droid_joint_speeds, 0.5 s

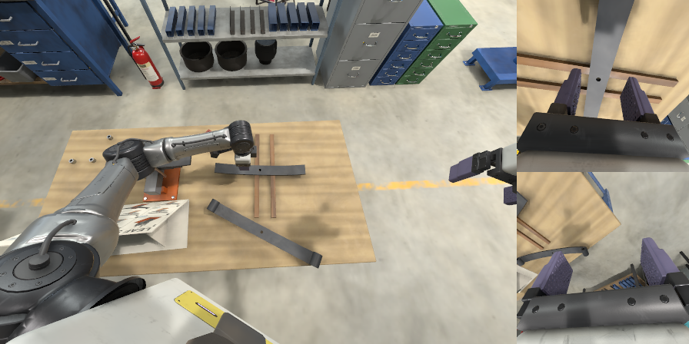R joints 115 54 -112 99 -76 87 -139, 530 -330 1237, 0 0 -100, 0 -100 0, 94. L joints 40 41 -59 104 55 -93 -11, 467 219 936, 0 0 -100, 89 45 0, 55. Torso joints 472. Base. Camera 211 26 1596, 33 17 -93, 46 -89 0

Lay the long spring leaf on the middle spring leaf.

[0.00, 0.00, 0.00, 0.00, 0.00, 0.00, 0.00, 0.00, 0.05, -0.30, -0.10, -0.34, -0.13, 0.07, -0.04, 0.42, 0.000, 0.000, 0.000, 0.000]
